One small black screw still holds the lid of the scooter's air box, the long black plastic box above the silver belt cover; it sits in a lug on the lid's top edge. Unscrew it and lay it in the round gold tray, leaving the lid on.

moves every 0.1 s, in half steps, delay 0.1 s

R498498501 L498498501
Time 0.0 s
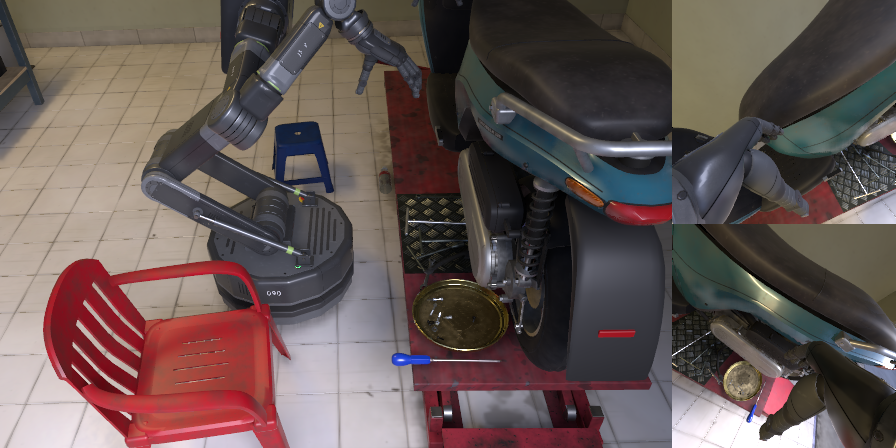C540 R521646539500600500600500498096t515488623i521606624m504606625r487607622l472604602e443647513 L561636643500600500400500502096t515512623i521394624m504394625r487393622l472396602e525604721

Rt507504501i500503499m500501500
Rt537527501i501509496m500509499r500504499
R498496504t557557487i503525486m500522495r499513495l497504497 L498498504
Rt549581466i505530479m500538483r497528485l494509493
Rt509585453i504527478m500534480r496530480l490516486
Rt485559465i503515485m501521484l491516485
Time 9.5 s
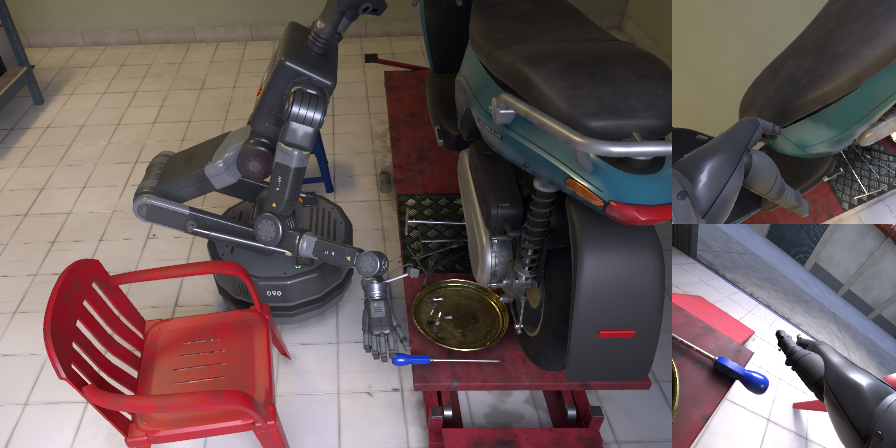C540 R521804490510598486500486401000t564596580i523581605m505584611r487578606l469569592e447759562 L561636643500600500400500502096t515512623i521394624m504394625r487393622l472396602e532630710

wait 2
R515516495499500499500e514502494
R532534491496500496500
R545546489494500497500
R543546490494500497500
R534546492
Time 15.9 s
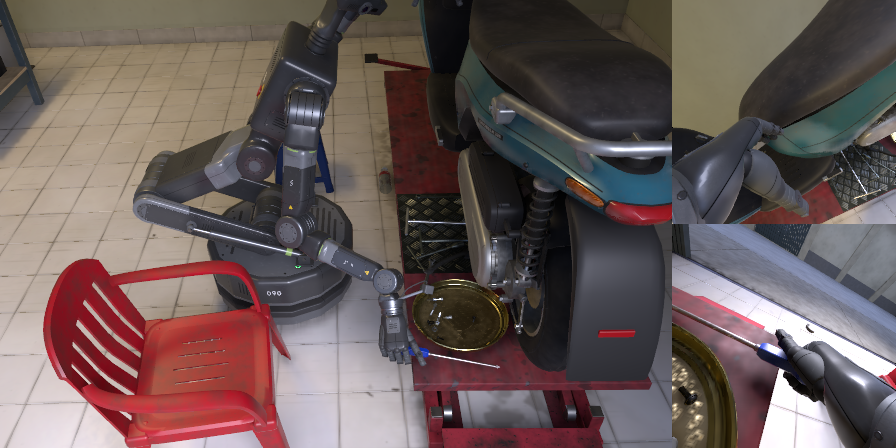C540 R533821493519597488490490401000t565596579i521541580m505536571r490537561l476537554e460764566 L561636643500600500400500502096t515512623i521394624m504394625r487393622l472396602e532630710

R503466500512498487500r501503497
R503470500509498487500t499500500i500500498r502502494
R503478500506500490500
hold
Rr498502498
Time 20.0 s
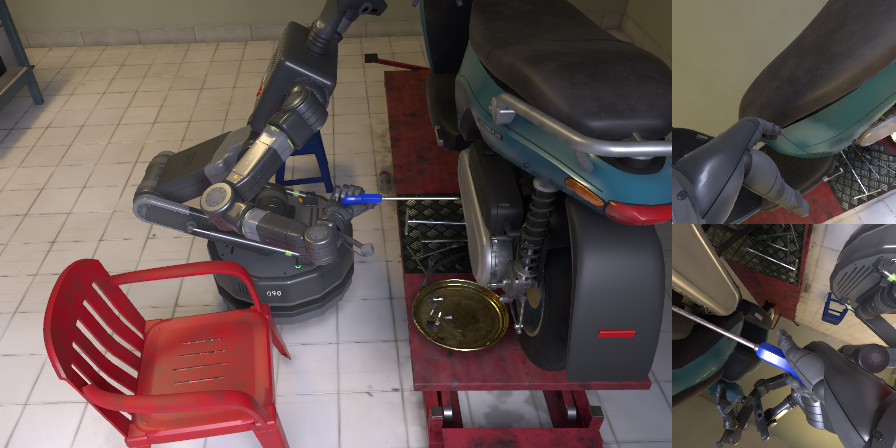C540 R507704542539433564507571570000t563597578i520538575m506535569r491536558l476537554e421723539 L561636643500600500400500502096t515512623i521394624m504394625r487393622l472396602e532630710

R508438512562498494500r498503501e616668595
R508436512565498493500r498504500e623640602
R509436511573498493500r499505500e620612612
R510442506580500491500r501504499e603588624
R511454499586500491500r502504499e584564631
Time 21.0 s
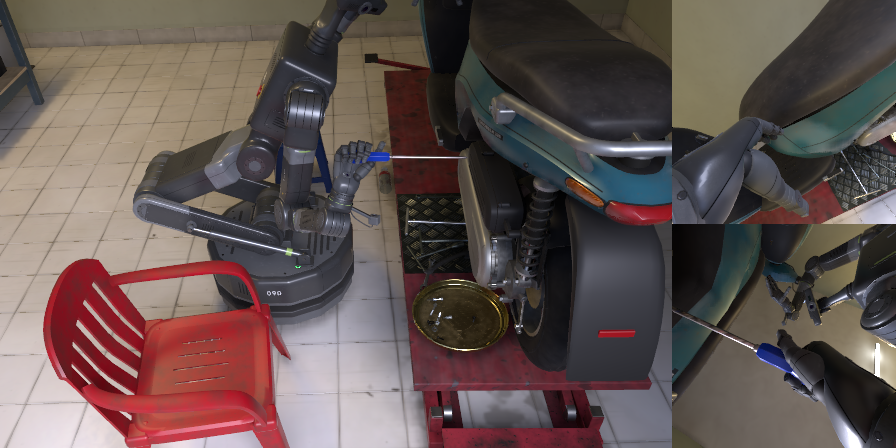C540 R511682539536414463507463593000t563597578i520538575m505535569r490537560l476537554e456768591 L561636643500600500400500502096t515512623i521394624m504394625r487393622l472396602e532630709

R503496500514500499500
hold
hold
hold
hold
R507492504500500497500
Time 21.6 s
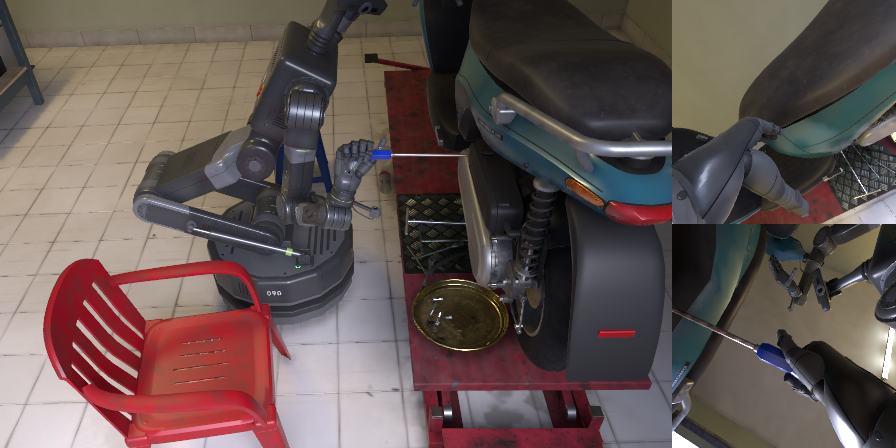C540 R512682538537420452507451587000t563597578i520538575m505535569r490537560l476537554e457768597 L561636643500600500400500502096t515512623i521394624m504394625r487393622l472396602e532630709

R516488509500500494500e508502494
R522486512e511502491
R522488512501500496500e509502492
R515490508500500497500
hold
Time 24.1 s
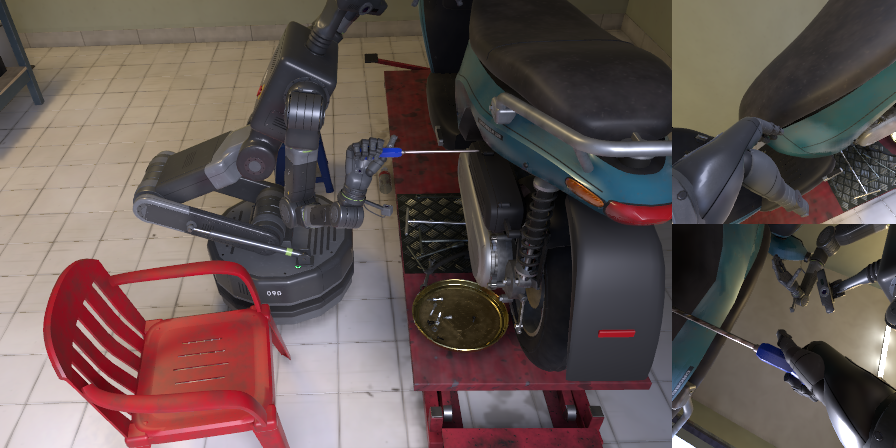C540 R518681539534419452505451587000t563597578i520538575m505535569r490537560l476537554e460769594 L561636643500600500400500502096t515512623i521394624m504394625r487393622l472396602e532630709

R501500496
R501500496
R501500496
R503500497
R503500497
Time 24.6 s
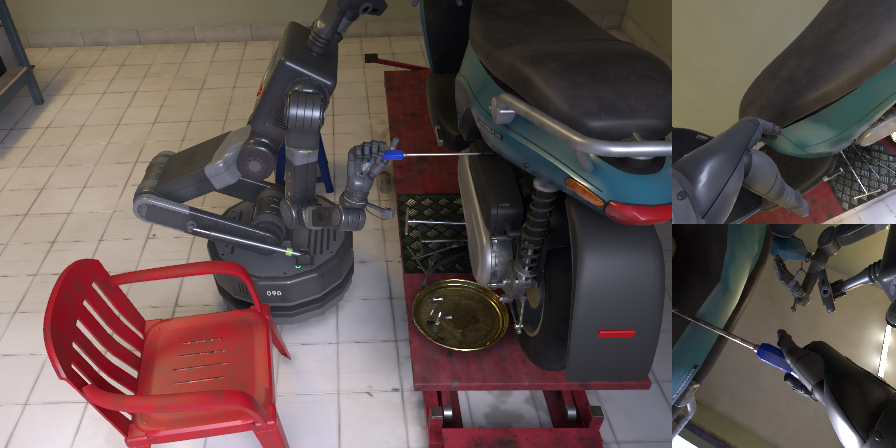C540 R519682537534419452505451587000t563597578i520538575m505535569r490537560l476537554e461769593 L561636643500600500400500502096t515512623i521394624m504394625r487393622l472396602e532630709

R501500496
R503500494
R503500494
R504502496
R499496504
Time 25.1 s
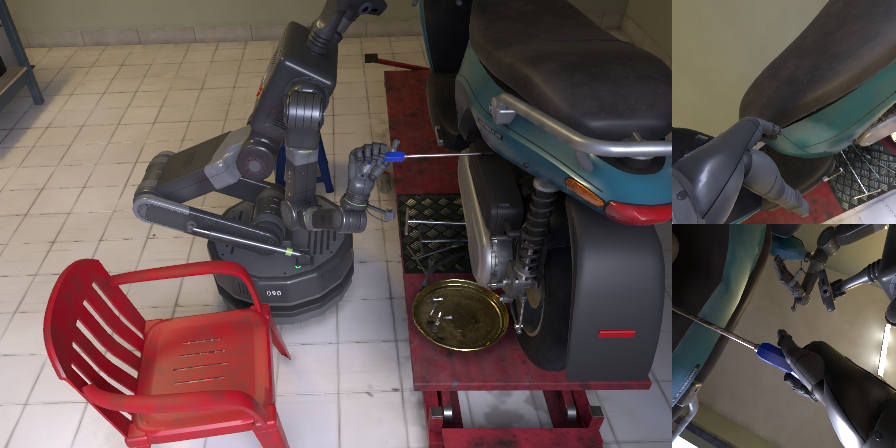C540 R520683536535419453505451587000t563597578i520538575m505535569r490537560l476537554e461769592 L561636643500600500400500502096t515512623i521394624m504394625r487393622l472396602e532630709

hold
R499494504
hold
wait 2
R502494507500504500500
R503492511501506501500e493498505
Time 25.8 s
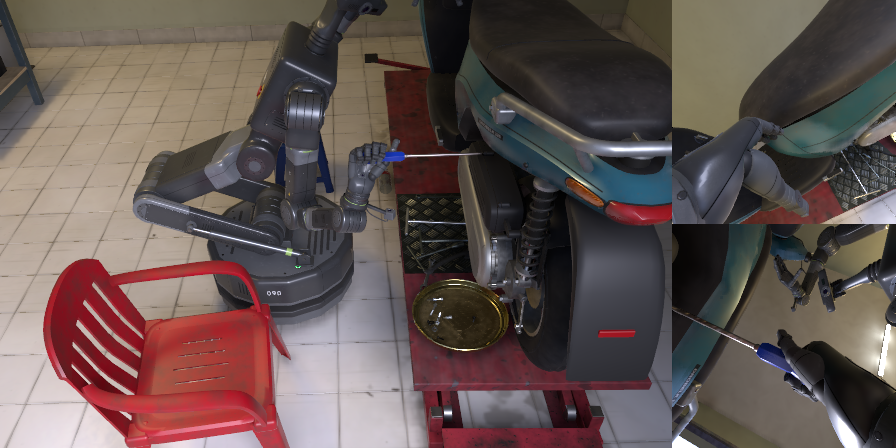C540 R520682536535419453505451587000t563597578i520538575m505535569r490537560l476537554e461769592 L561636643500600500400500502096t515512623i521394624m504394625r487393622l472396602e532630709

R508492509e492498500
R513496504e495500493
R518496500e508502491
R523498499e517502493
Re521502497
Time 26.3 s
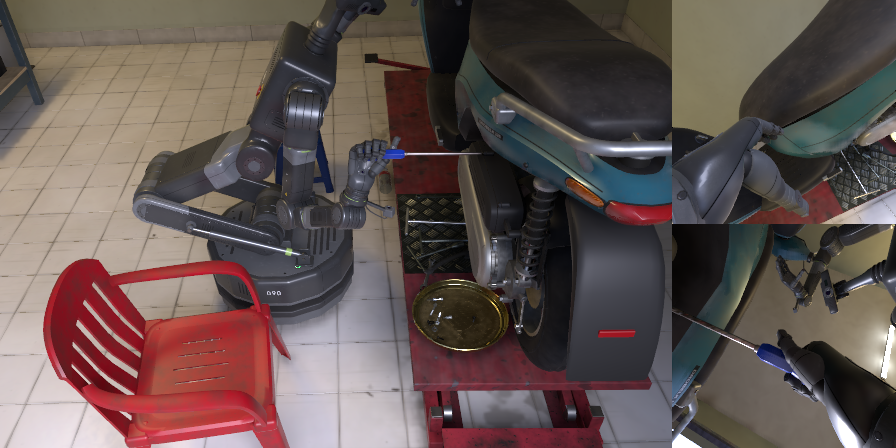C540 R520681538535420452506451587000t563597578i520538575m505535569r490537560l476537554e458768591 L560635643500600500400500502096t515512623i521394624m504394625r487393622l472396602e532630709

R521500497
R521502497500506497500r500501498
Rr501502497
Rr501503496
Rr502504497
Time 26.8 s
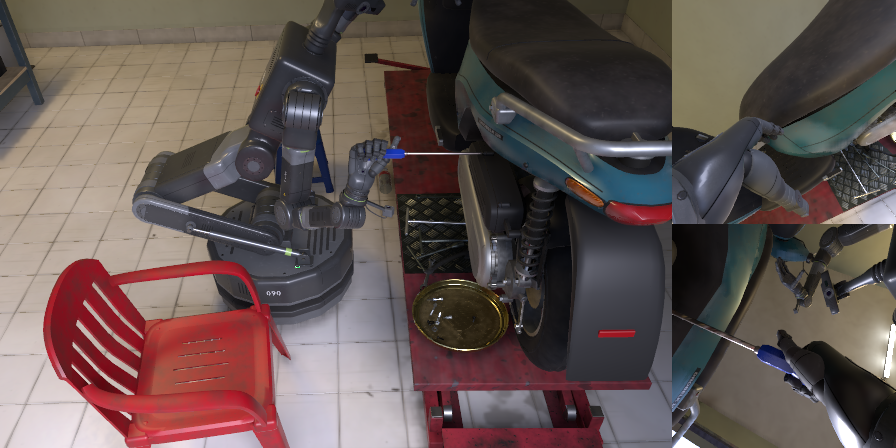C540 R521681538537420452506451587000t563596579i520538574m505535568r490536559l476537554e458768591 L560635643500600500400500502096t515512623i521394624m504394625r487393622l472396602e532631709

Rr502504498
R523500499493506496500r502505499
R524496503480506495500
R526496504469508496500
R527494506463508496500
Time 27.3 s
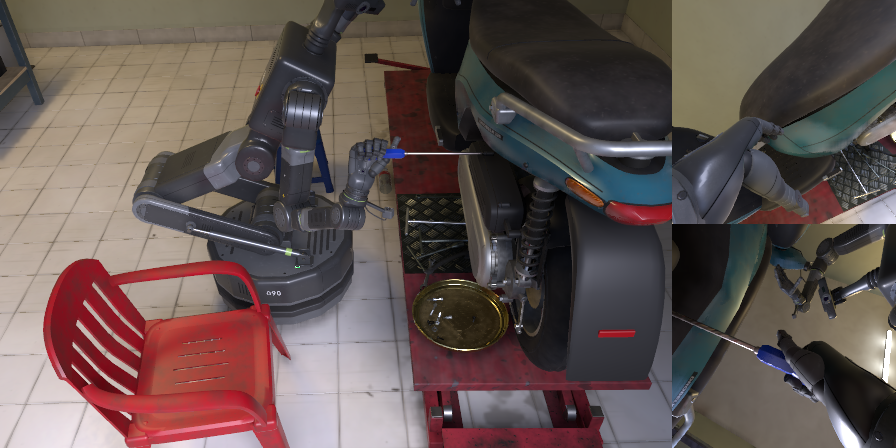C540 R521681539537417459506458591000t563596579i520537574m505535568r491536559l476537554e457768588 L560635643500600500400500502096t515512623i521394624m504394625r487393622l472396602e532631709

R527496508460506497500
R526496510459506495500
R526496510459506495500
R526496510459506495500r499503502
R525496511456504495500r498505504
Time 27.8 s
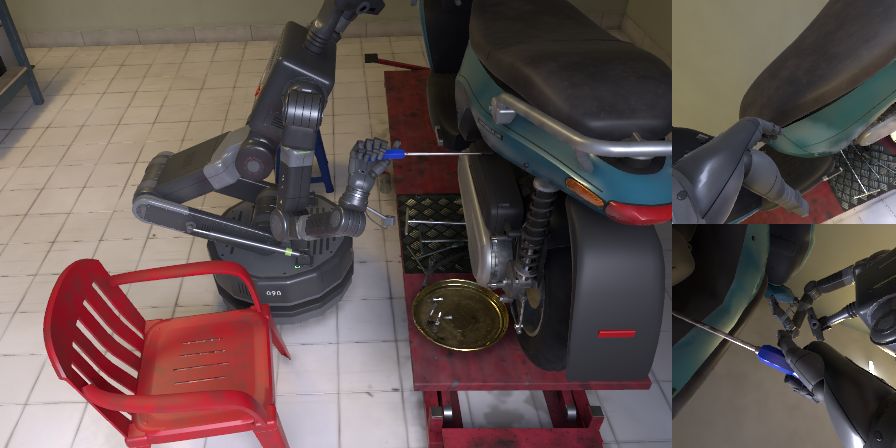C540 R521679543539409485507487599000t563596579i520536572m505534566r491535556l476537554e456766575 L560635643500600500400500502096t515512623i521394624m504394625r487393622l472396602e532631709

R526498513454504494500r498506504e532486437
R523498513454502494500e532484437
R523498513454502494500r500506503
R523498513454500494500r502507503
R522500514454500494500
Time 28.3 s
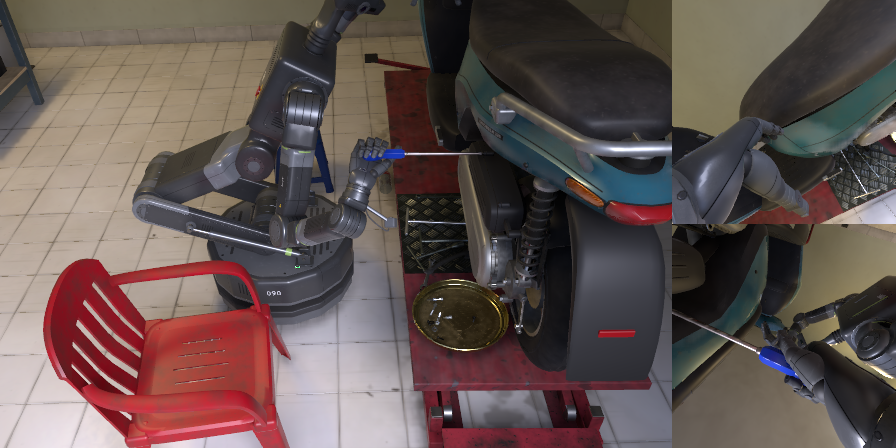C540 R522679547539409514507518598000t563596579i520536572m505532566r489534560l476537554e457762562 L560635643500600500400500502096t515512623i521394624m504394625r487393622l472396602e532631710

R522500514454500494500
R522502514456498495500m500504497r501503496
R521504513457498497500m499503496r501502494
R519506512457498497500m499502495r502502494
R519504509466498496500r502504497e522476458
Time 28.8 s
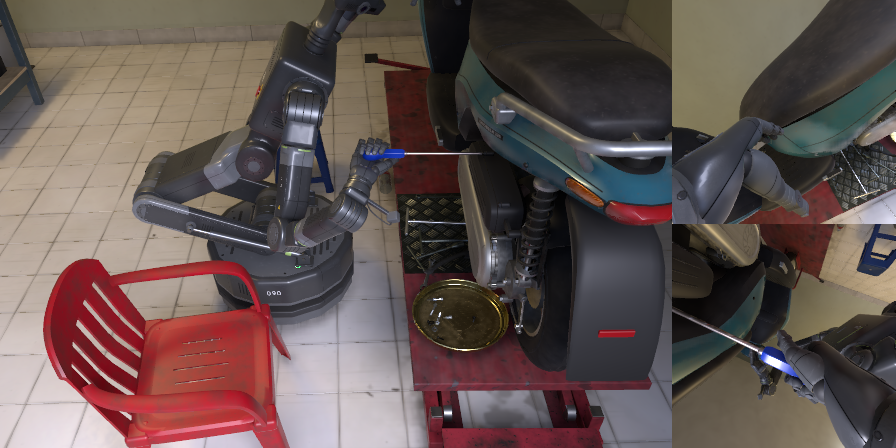C540 R522680551539418542508549587000t563596579i520537572m505533565r490533559l476537554e457756550 L560635643500600500400500502096t515512623i521394624m504394625r487393622l472396602e532631710

R519500506477496496500r502505500l501501501e522486472
Rr501506503
hold
Rr499505502
R518500500497496495500r498506503l499499499
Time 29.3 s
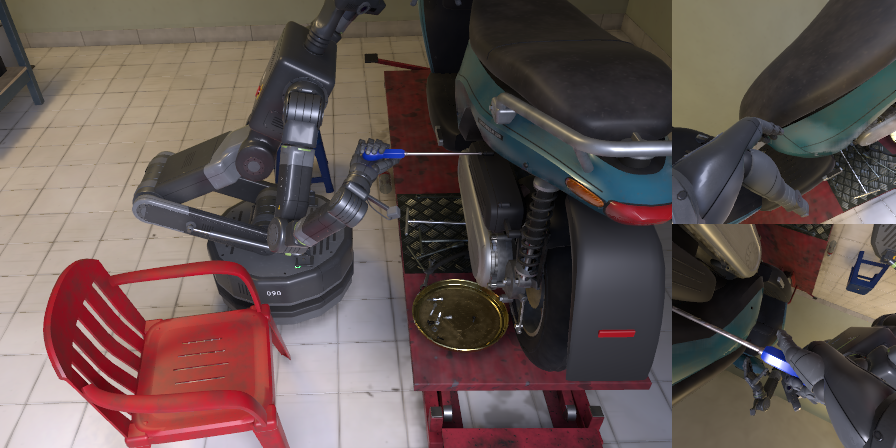C540 R522681552539423551508558581000t563597579i520537571m505533564r491533558l477538555e458753546 L560635643500600500400500502096t515512623i521394624m504394625r487393622l472396602e532630710

R517498496509496492500
R516496491524496492500r499506503l498499498
R516496488533498490500r501506503l499499499
R516496488536498489500r502507503
R516496488538498491500
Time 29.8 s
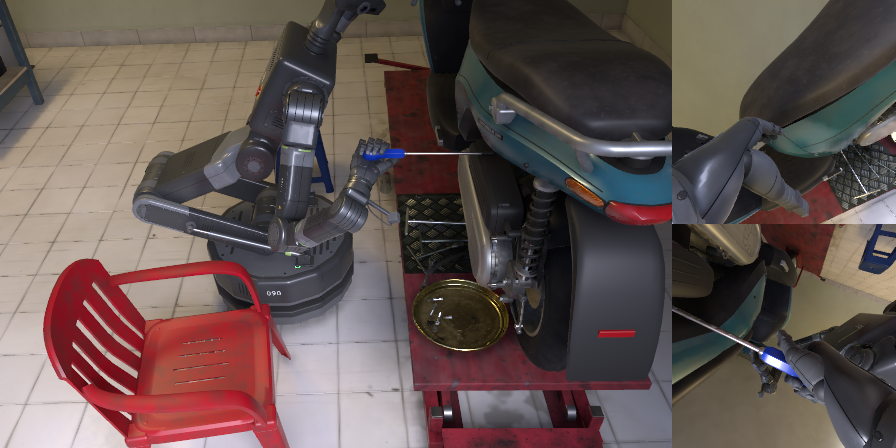C540 R522680550538414533509539592000t563596579i520538573m504533566r490534561l475536553e457758553 L560635643500600500400500502096t515512623i521394624m504394625r487393622l472396602e532631710

R518496486538498491500e527530545
R516498485541498491500e530530551
R516500485541498491500e529528555
R516502485542498492500e524526557
R517502483543500490500
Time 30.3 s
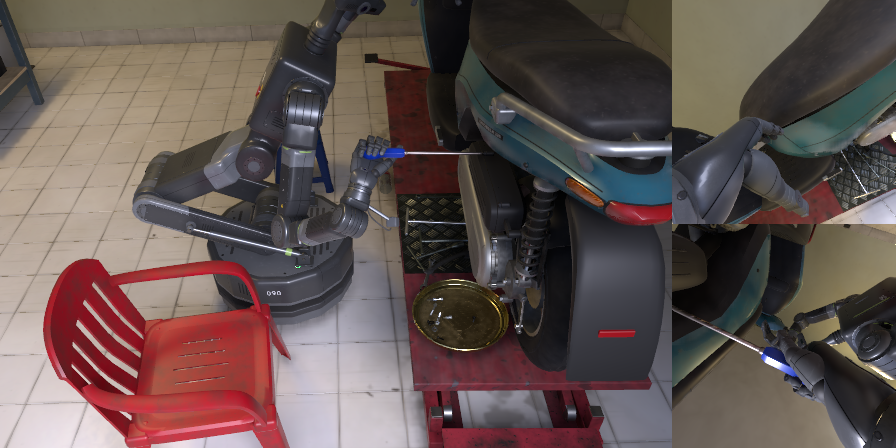C540 R522679546537408508508511599000t563596579i520539574m504534568r490536565l475536553e458762562 L560635643500600500400500502096t515512623i521394624m504394625r487393622l472396602e532631709

R517504483543500490500r500501492l501501501
R516504482546502490500
R516506482548502492500l501501501
R515506486548502492500m500502492l501501501
R515508486546500490500m499502493
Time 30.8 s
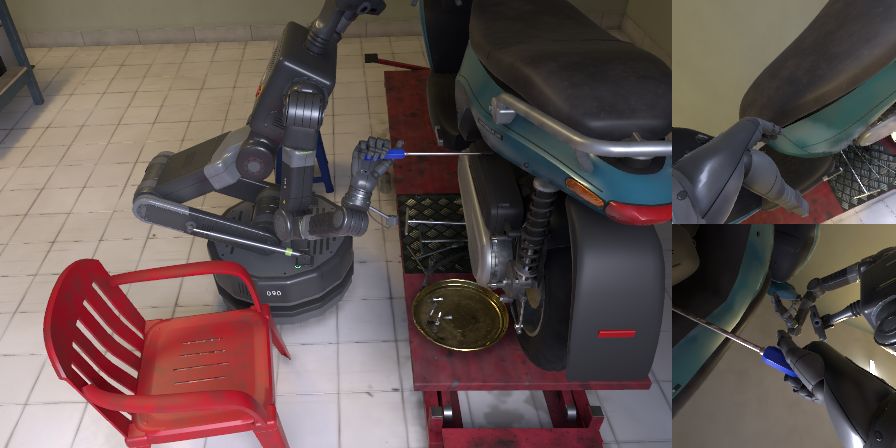C540 R522679541537410477508478597000t563596579i520538574m504533567r489535566l476537554e458767576 L561635643500600500400500502096t515512623i521394624m504394625r487393622l472396602e532631709

R513508488543502490500l502501500
R514506491531502493500
hold
Rl499500499
R514502496m499502494l498499498
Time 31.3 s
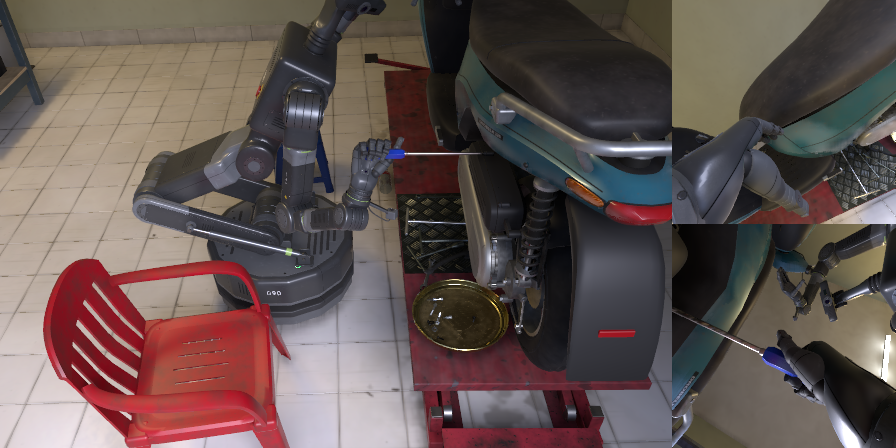C540 R522681539536417458508458590000t563596579i520538574m503533566r489534564l477537555e459768587 L560635643500600500400500502096t515512623i521394624m504394625r487393622l472396602e532630709

Rl498500497
Ri500499492m504506502r502502495l499500497
Ri500499491r503502494l501501498
Rm503507503r504502493l503501500
Rm502507502r504502492l503501502
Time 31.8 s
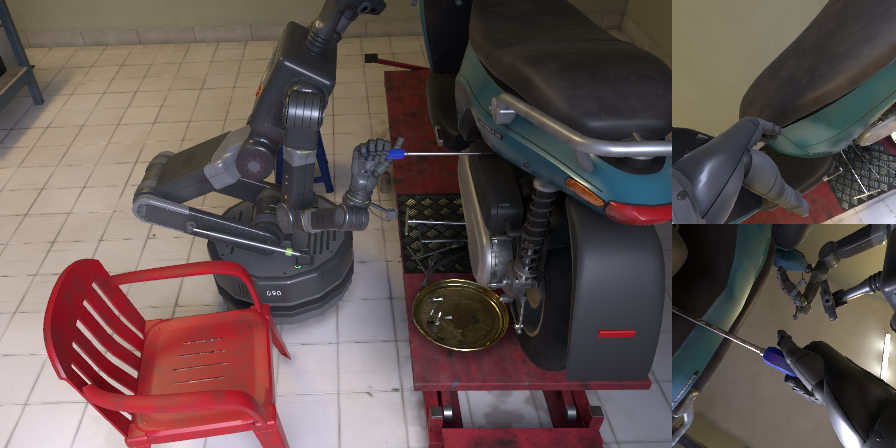C540 R522681539536417457508457590000t563596579i520538572m506535569r491534563l475537552e459768587 L560635643500600500400500502096t515512623i521394624m504394625r487393622l472396602e532631709

Rl503500504
Rm500505500r501501492l501501505
hold
hold
hold
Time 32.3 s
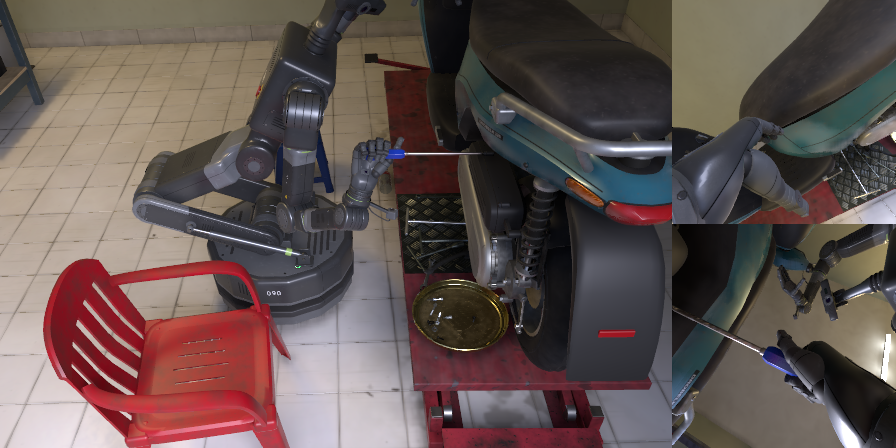C540 R522681539535417457508457590000t563596579i520538571m507536570r492533563l478537557e459768588 L560635643500600500400500502096t515512623i521394624m504394625r487393622l472396602e532631709

hold
R516498501493504496500
R516496503484506497500
R517496505476508497500
R520496505474510496500
R520496505474510496500
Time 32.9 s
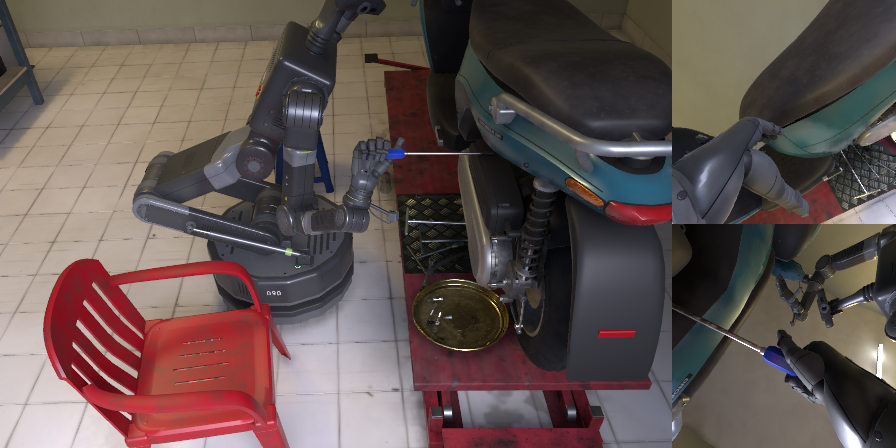C540 R522680540534412466509467594000t563596579i520538571m507535570r492533562l478536557e459768584 L560635643500600500400500502096t515512623i521394624m504394625r487393622l472396602e532631709

R521496503473510494500r497504499l497501495
R521496503471512493500r496504500e536498465
R521496503471512490500r496505500l497501495
R523496502478512491500l498502497
Rr499504499l499502499
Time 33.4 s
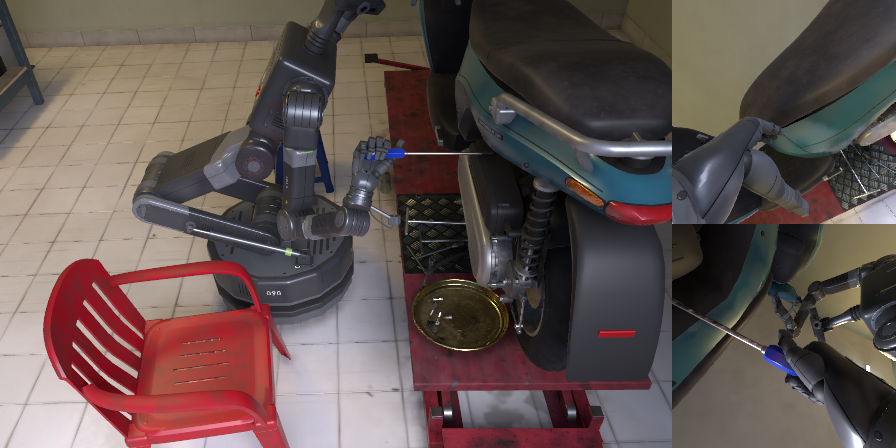C540 R522679542533407483511486598000t562598578i520537569m507535569r488533563l474537551e461767575 L560635643500600500400500502096t515512623i521394624m504394625r487393622l472396602e532631709

Rr502504498l501502502
hold
hold
R523498502481510488500r501503496l502498503
R523496504468512488500r502503496l503498502
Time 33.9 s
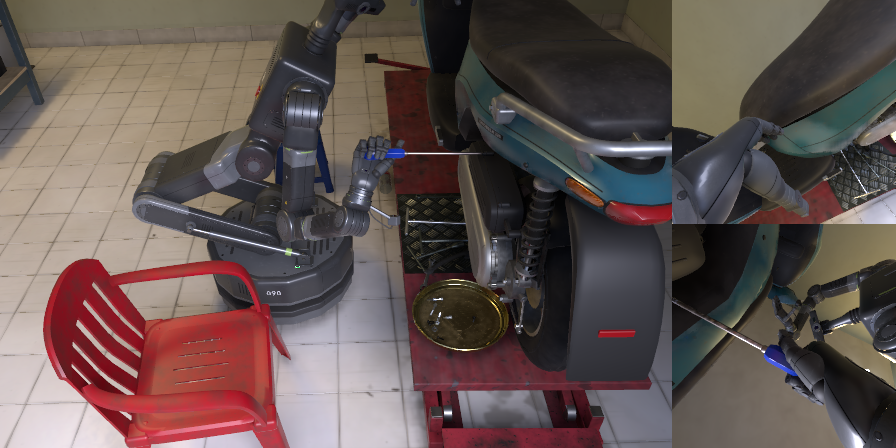C540 R522679542533407483511486598000t562598578i520537569m507535569r490533563l475539553e460767575 L560635643500600500400500502096t515512623i521394624m504394625r487393622l472396602e532631709

R524496506460514485500r503503496l504498502
R526496507458512484500r503504497l504499503
R527496508458512484500m499504497r502505500
R527496508458510484500m499503497r501506502l502502502
R529498510458508484500
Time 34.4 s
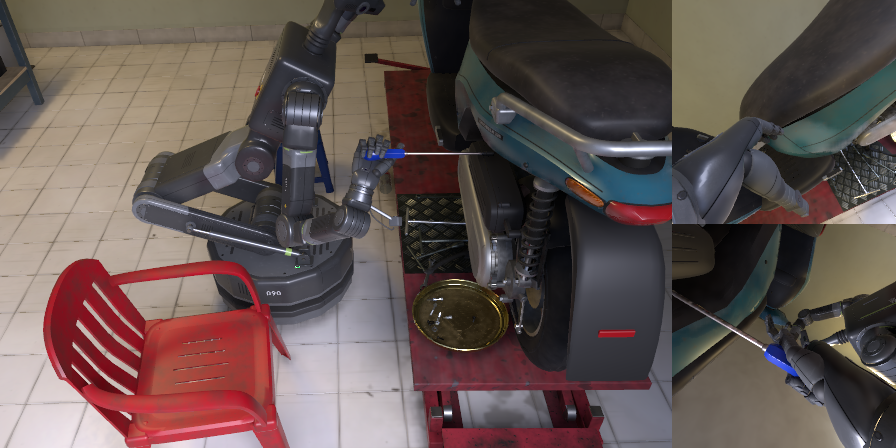C540 R522678546531405508514512598000t561599576i520536567m507537572r492530561l477535555e461764566 L560635643500600500400500502096t515512623i521394624m504394625r487393622l472396602e532631709

R527500508460508485500
R527500506469508483500r497503497l499502500
Rm499503497r496502496l498503499
R525498496489506482500m499503497r496502496l498504500
Rm499503497r497503496
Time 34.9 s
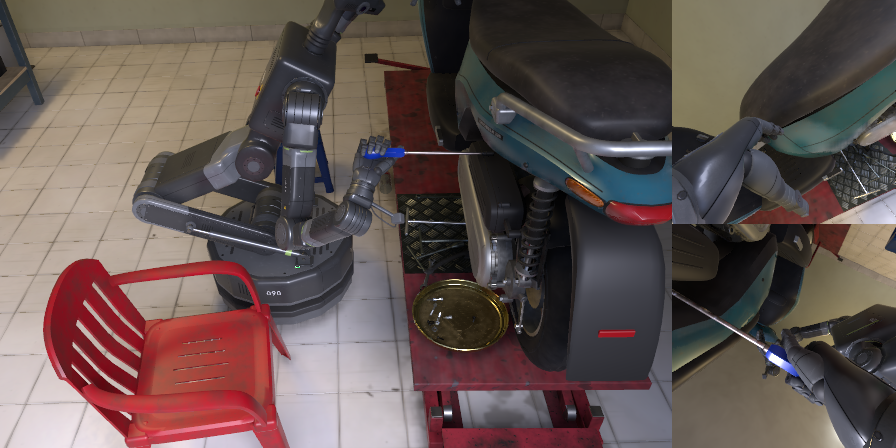C540 R522678549530408525514530594000t558601575i520537569m506535570r490532564l475537553e461761558 L560635643500600500400500502096t515512623i521394624m504394625r487393622l472396602e532631710

Rm499503497r499503496l501503502
R522498493495506485500m499503497r502503497l502501503
R521500495501504490500
R518500492509500492500e526510515
R515502489522498493500e523516531
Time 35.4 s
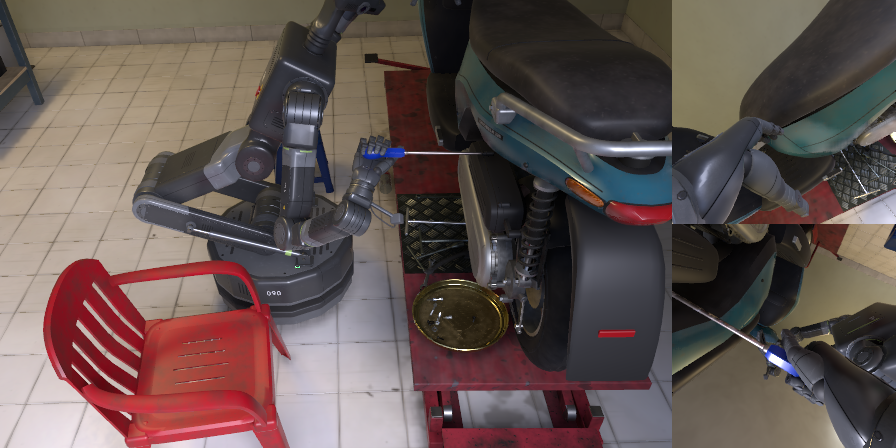C540 R523678548533408523513529595000t559600576i520537569m505535569r490532563l475539555e461760557 L560635643500600500400500502096t515512623i521394624m504394625r487393622l472396602e532631709

R515504486531498495500r501504498l502498499e521520540
R516506488537496498500m499503497r502504498l503496498
R518506486537496498500m499503496l503496498
R518504486538496496500m499502495r503503496l502498496
R516506485541498496500m499502495r503503494l501501496
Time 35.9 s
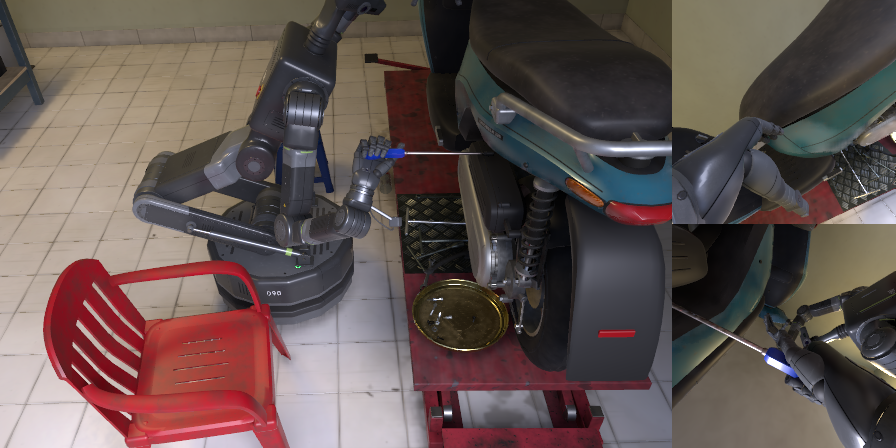C540 R523679545535406501509504600000t562597579i519537570m504535570r490533565l478534555e460764566 L560635643500600500400500502096t515512623i521394624m504394625r487393622l472396602e532631709

R515506486542500495500m499502495r504502493l499503498
R515508486545500495500
R515508486545500495500
R515508486544500496500m499502495r496501494l498505502
R515510486544500496500r496501493
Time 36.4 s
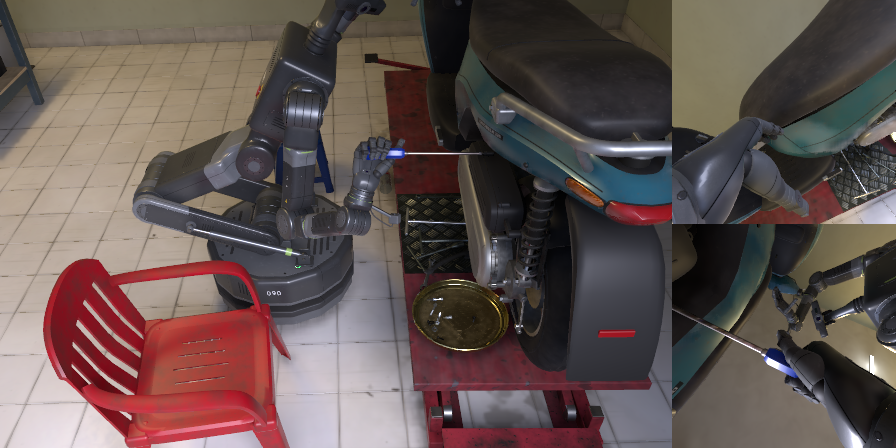C540 R523680541534410472508473596000t563596579i519537571m504535570r493533565l477534554e460767578 L560635643500600500400500502096t515512623i521394624m504394625r487393622l472396602e532631709

R515508489537500495500r496500492l499505502
R515508492524502497500m499502495r497500491l499505501
Rl500504500
Rm498502495l501504498
hold
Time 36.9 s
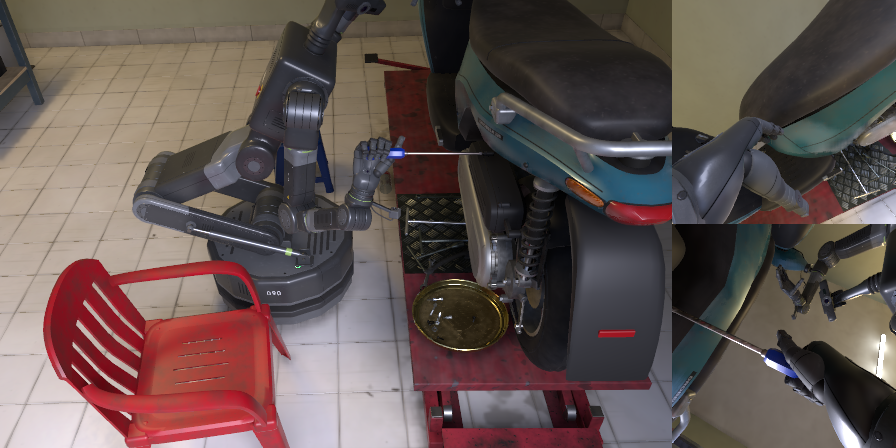C540 R523680539534416458506457590000t563596579i519536571m502535571r488533565l477536558e461769587 L560635643500600500400500502096t515512623i521394624m504394625r487393622l472396602e532631709

Ri501502496m502502496r503502495l500502495
Rm504502495r504502493l500501494
Rm504502494r504501491l500501493
Rm504501493r504501491
Ri501501495m504501493r504501491
Rl500504499
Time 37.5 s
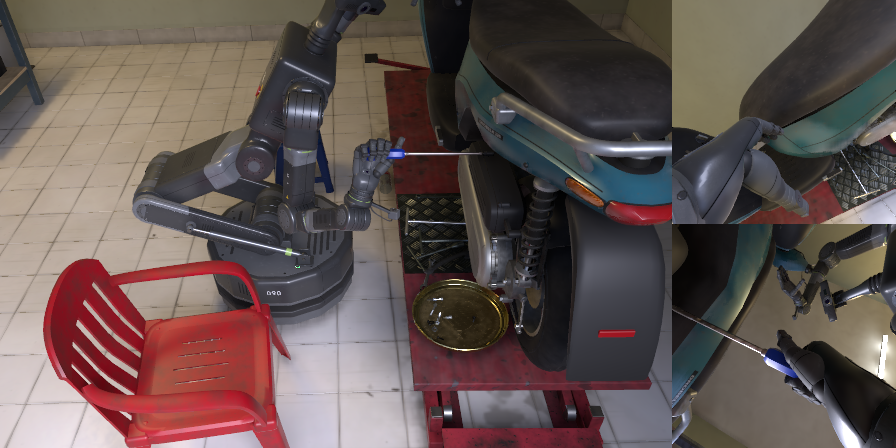C540 R523681539534416458507458590000t563596579i519537571m506534569r492532565l477534553e460769587 L560635643500600500400500502096t515512623i521394624m504394625r487393622l472396602e532631709

hold
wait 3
R519502503495500503500e514500491
R522500506482498505500
R525500509472498507500
R527502508472498507500m496504499r496502496l499504501
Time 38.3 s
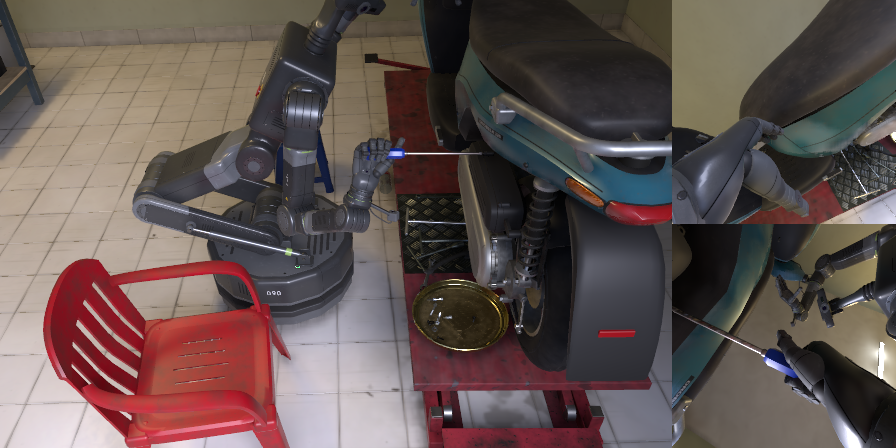C540 R523680540536413467507467594000t563596579i520536571m508534568r493532564l477534554e460768584 L560635643500600500400500502096t515512623i521394624m504394625r487393622l472396602e532631709

R529502510471498509500m496505501l498505502
R530502511471498509500m496506502r496502497
R529504510469500507500m498506502r497502496l499505502
R529506510468500506500m500506500r499502495l500505501 L507502501
R529506510466500505500m502505499r501503495l501505500
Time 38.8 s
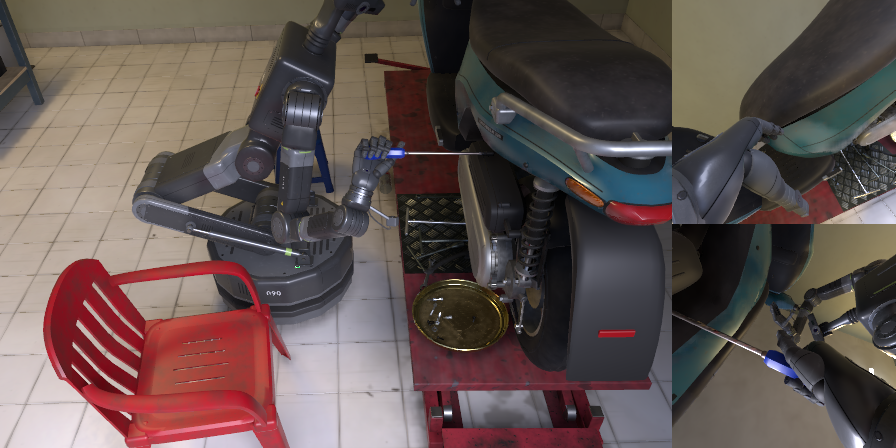C540 R524679543540409490508492599000t563596579i519536571m503535571r488532563l476536557e457765571 L560635643500600500400500502096t515512623i521394624m504394625r487393622l472396602e532631709

R528504511463500505500
R529504510463500505500r502504498l500502498
R529504510462500504500r503504498l499502496
R526506510460500502500r503505499l498502497
R526506510462500501500r502505500l498503499
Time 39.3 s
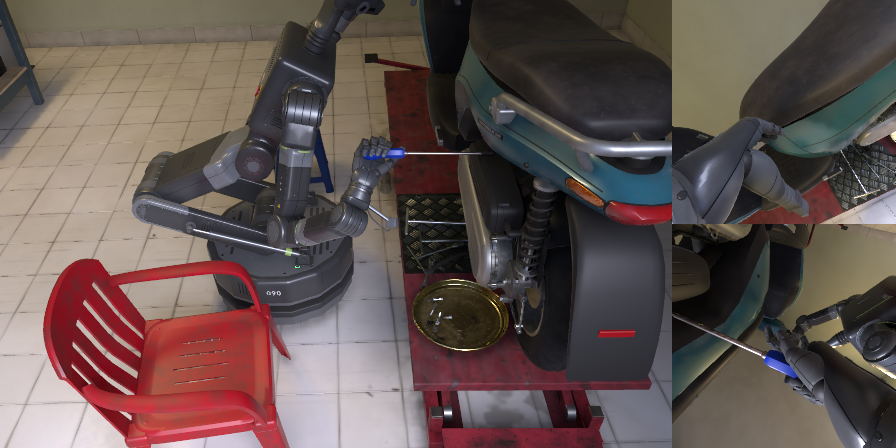C540 R524680547543411516508521597000t563596579i520537570m505534568r492532562l477534553e456760558 L560635643500600500400500502096t515512623i521394624m504394625r487393622l472396602e532631709

R526504507472498499500r500505501l499504502
Rr499505501l500505502
R527504500490498499500
hold
hold
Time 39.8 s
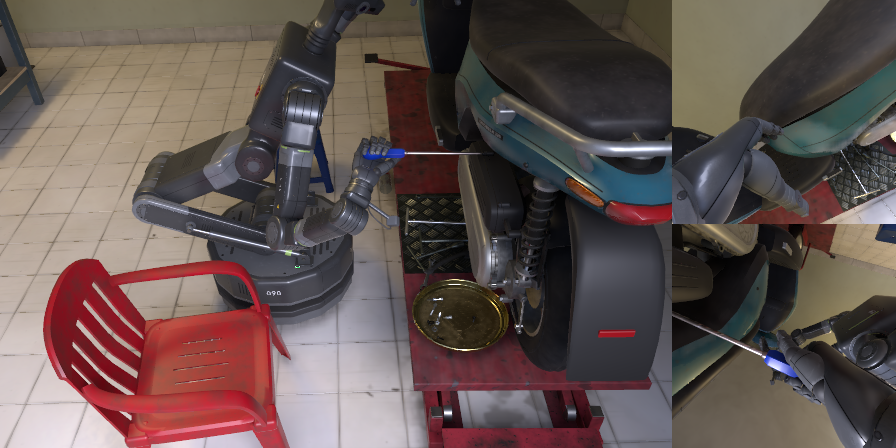C540 R524680549543413525508531595000t563596579i520538571m505534569r492532564l476535554e456758555 L560635643500600500400500502096t515512623i521394624m504394625r487393622l472396602e532631709

R527506503480500501500e520488472
R529508507465500503500e517478454
R530508508456500504500e514468443
R530510508455500505500e511464443
R530510508456500504500e511464446
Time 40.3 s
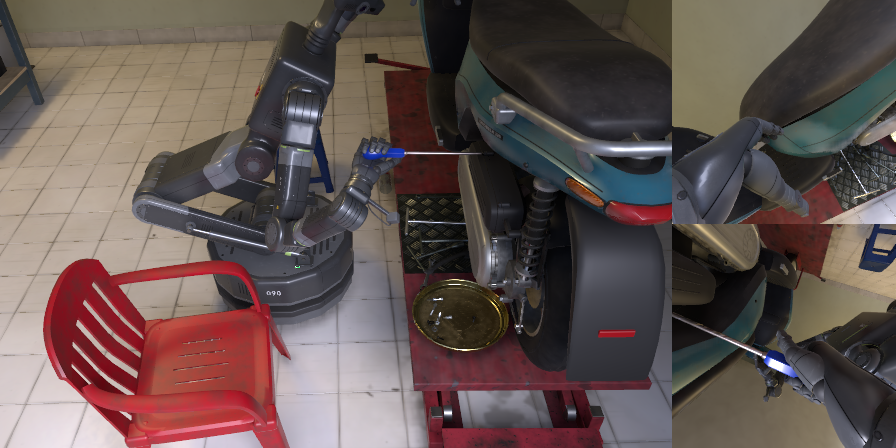C540 R524680551544420541507548587000t563596579i520538572m505535569r492533564l476536555e456755550 L560635643500600500400500502096t515512623i521394624m504394625r487393622l472396602e532631709

R530512505456500504500e513464447
R530512505459500504500e511464451
R530512503462500504500e513466455
R531510501473500503500
R530508497
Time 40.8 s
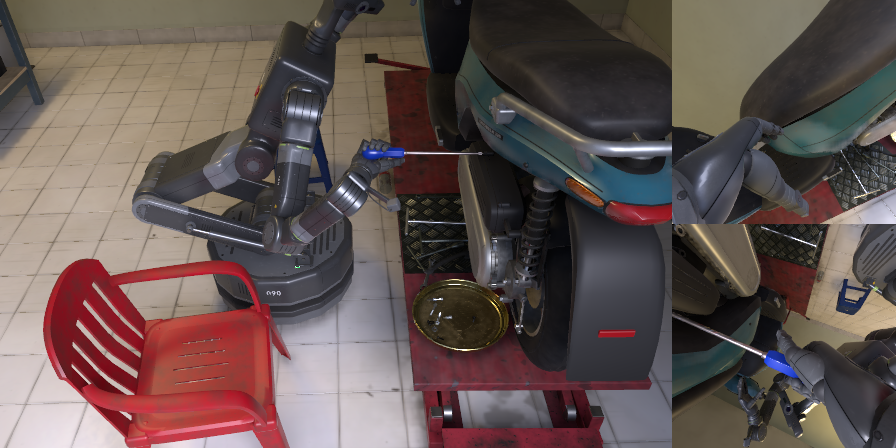C540 R524683554544438565507574567000t563596579i520537574m505535570r491533565l476536556e456748540 L560635643500600500400500502096t515512623i521394624m504394625r487393622l472396602e532631709

hold
hold
R523506499487500499500
R514510502472498499500
R507514507449496500500e485446454
R502518510432496501500e467418441
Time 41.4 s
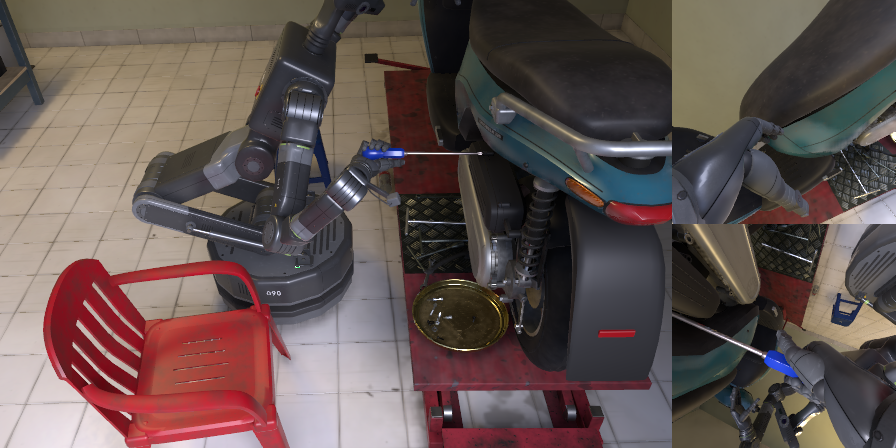C540 R524684555544445571507581558000t563596579i520538574m505535571r491533566l476536556e457745536 L560635643500600500400500502096t515512623i521394624m504394625r487393622l472396602e532631709

R503520511415498505500e459396434
R503524508411500506500e467392441
R503524505407500508500e472392448
R501528501406500510500e480396456
R503526497404502508500e492406464
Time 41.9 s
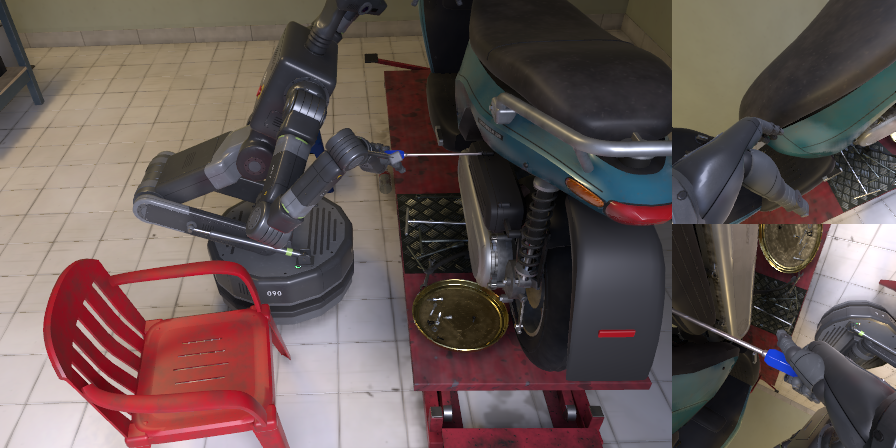C540 R524693558541507591506599489000t563596579i520539573m505536571r492534566l476536556e449718521 L561636643500600500400500502096t515512623i521394624m504394625r487393622l472396602e532630709

R501524493405502507500e503414470
R502522489405504507500e508418473
R504520487411502506500e524426476 L502500504
R502512491441504503500
R503502494473504500500
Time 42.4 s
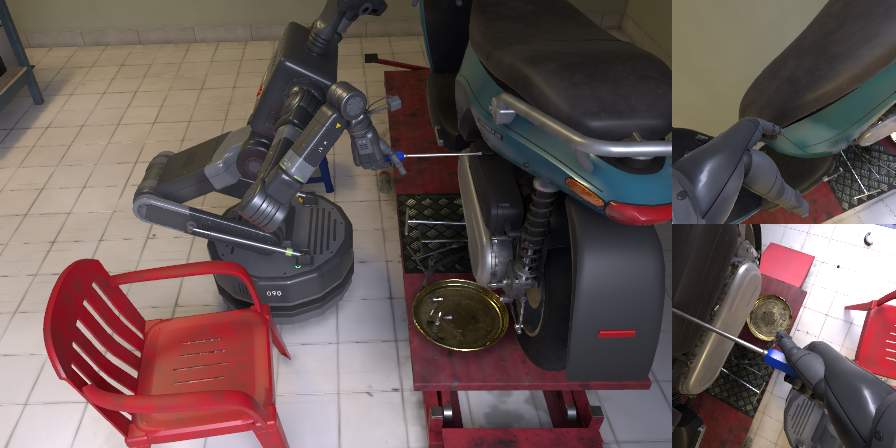C540 R524701555540568561505565424000t563596579i520539573m505536571r492534566l476536556e452701515 L561635643500600500400500502096t515512623i521394624m504394625r487393622l472396602e532630709

L499500501
Rl500501497
Rl500502495
R500496500l500502495
R496496502i501500495
